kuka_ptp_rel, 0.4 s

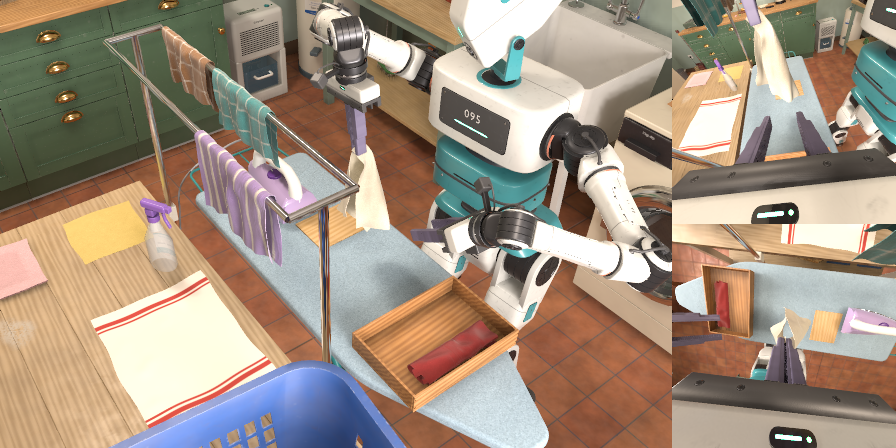R joints 125 20 -89 74 -55 106 67, 439 -69 1247, -5 10 -99, -11 -99 -10, 2. L joints 68 60 -48 104 -53 78 127, 428 135 1140, -4 -82 -58, -100 9 -5, 47. Torso joints 398. Base. Camera 1276 843 2102, -49 -58 -66, -76 65 -1

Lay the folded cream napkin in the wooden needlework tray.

R: PTP_REL {A1 2.13, A2 -2.44, A3 -2.57, A4 -0.50, A5 -0.51, A6 0.52, A7 -16.15}
R: GRIP(2.9)
L: PTP_REL {A1 -3.26, A2 0.53, A3 0.58, A4 -0.81, A5 2.25, A6 -1.95, A7 -3.31}
SET_torso({t1 0.9})
